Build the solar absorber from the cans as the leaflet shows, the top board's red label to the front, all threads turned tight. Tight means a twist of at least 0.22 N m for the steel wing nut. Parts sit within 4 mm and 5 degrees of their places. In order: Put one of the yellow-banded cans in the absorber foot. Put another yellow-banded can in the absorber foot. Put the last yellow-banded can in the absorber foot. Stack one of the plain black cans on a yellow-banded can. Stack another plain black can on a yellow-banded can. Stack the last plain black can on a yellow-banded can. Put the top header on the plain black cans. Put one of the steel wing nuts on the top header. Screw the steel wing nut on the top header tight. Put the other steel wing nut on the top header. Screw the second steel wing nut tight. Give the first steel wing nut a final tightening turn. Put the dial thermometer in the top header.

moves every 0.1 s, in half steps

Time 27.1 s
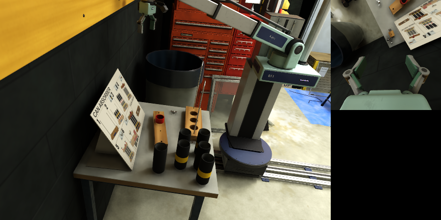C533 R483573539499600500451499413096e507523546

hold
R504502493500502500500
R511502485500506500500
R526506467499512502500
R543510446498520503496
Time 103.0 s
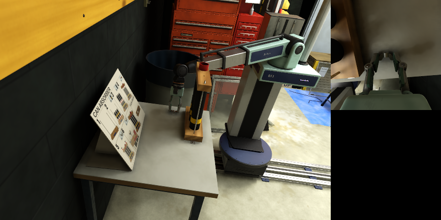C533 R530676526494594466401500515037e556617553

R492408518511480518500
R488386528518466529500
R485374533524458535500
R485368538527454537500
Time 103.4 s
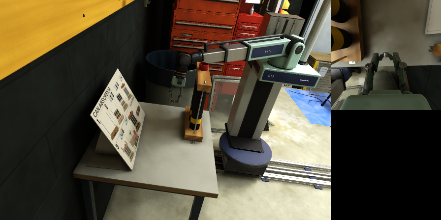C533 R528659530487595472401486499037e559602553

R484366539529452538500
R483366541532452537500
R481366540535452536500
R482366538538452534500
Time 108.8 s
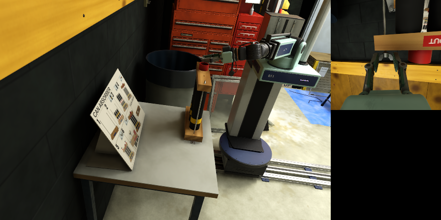C533 R561597527410534527472500404037e630580530

R500506500
R500506500500500500511
R500506500
hold
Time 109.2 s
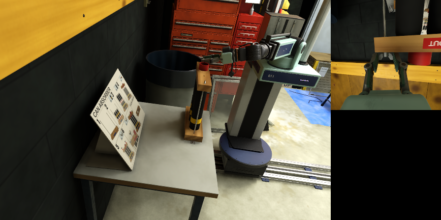C533 R561598527410534527472500404046e630580530

hold
hold
hold
R500484500
R500470500494502499497
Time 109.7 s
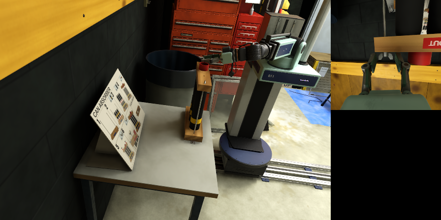C533 R561597527410534527472500404048e630580530

R497466501469512489500
R496472502443524479494
R494484503419538469500
R495492501406550462497
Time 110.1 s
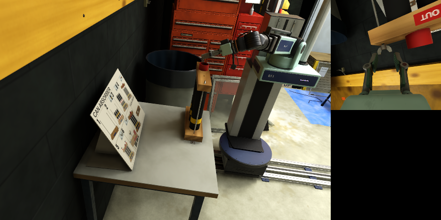C533 R560593527417549525461480410042e626570530

R496496500404562458500
R496498500408572456497
R495496501414580453500
R495496501422586450497
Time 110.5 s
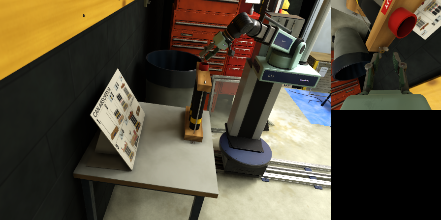C533 R559593528445582517421456457034e612555532

R496496500432590447500
R497496501440594444500
R497496501451596441497
R497498501461592443500
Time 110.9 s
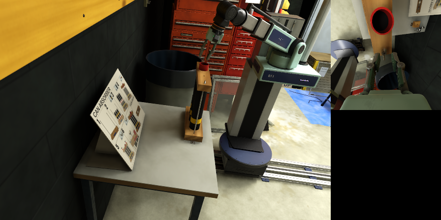C533 R559592528476597507404475510030e593545536

R497508501474572453500
R497518501486550469500
R499522502494526483500
R500520500498512492470
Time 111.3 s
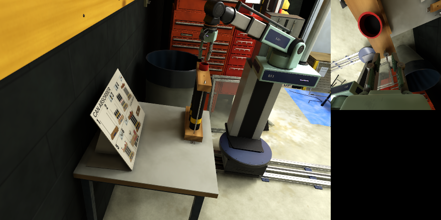C533 R558594528499600500410499544027e580545538

R500514500
R500508500
hold
hold
hold
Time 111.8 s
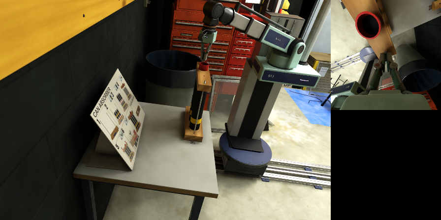C533 R558595528500600500411500546004e579546538

R501506498500542500500
R501506498500586500500
R501506498500624500500
R501504498500636500500
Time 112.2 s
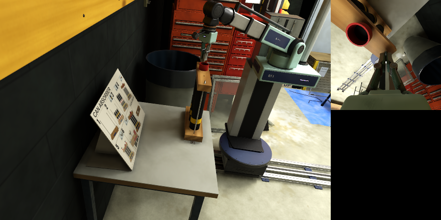C533 R558595528500600500440500580004e579546538

R501504498500640500500
R501504498500640500500
R501504498500642500500
R501504498500642500500
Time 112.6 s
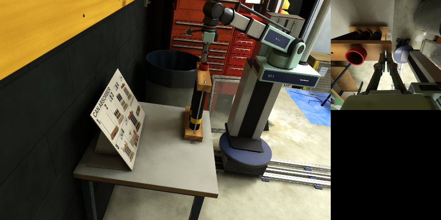C533 R558595528500600500504500600004e579546538

R503504499500642500500
R503504499500642500500
R502504501500642500500
R502504501500642500500
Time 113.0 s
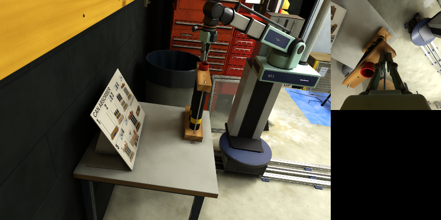C533 R558595528500600500581500559004e579546538

R502504501502642501500
R502504501502642501500
R502504501502642501500
R502504501500642500500
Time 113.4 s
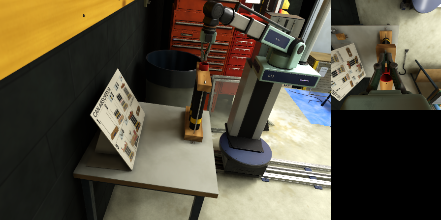C533 R558595528500600500599500484004e580546539

R503504499500642500500
R503504499500634500510
R503504499500598500507
hold
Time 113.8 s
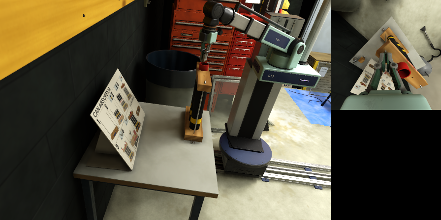C533 R558596528500600500567500426008e580546539

hold
R500498500
R499488502
R501480498
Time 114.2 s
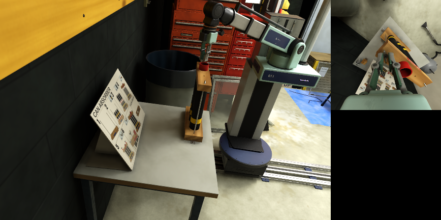C533 R559595528500600500563500422013e580546539

R512480486
R523484472
R526492467
R524496470
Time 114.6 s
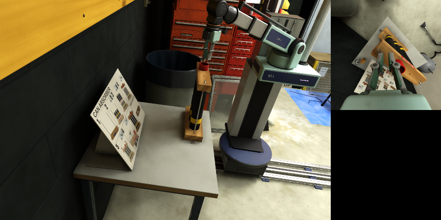C533 R562593524500600500563500423013e582544536

R515500481
R508500491
hold
R500500500500500500487
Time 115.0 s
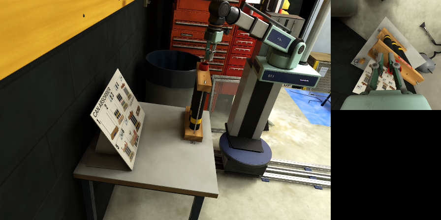C533 R563593522500600500563500423013e584544534

R500500500
hold
hold
hold
R500506500
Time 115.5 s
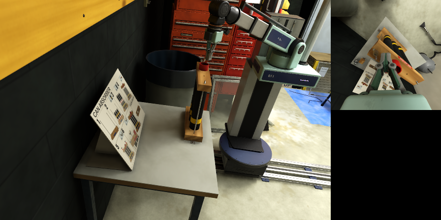C533 R563593522500600500563500423000e584544534

R500512500
R500522500
R500528500
R500528500
